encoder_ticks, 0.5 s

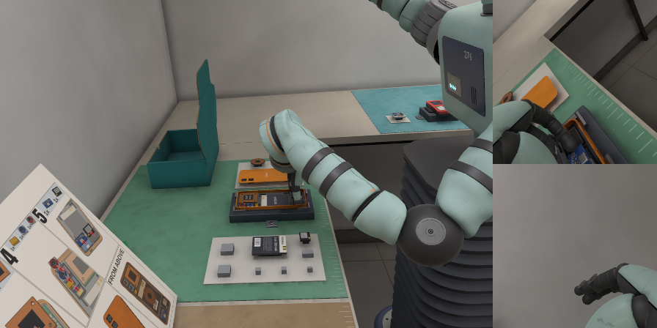R joints 124 76 -68 131 -139 77 -64, 466 -46 448, 40 75 -52, 91 -37 17, 81, tips 13 -10 103, 18 89 104, 3 90 105. L joints 49 30 -26 99 109 -116 1, 468 87 31, -7 10 -99, 1 100 10, 15, tips 14 -20 91, 15 -57 92, 5 -38 54. Torso joints 194. Camera 514 847 480, 7 -90 -42, -100 -4 -8
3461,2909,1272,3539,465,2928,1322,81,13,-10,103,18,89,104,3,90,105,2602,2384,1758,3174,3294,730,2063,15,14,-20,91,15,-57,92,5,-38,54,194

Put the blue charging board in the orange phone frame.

3461,2909,1272,3539,465,2928,1322,81,13,-10,103,18,89,104,3,90,105,2594,2381,1760,3170,3287,736,2056,12,14,-22,90,15,-55,91,5,-38,54,194
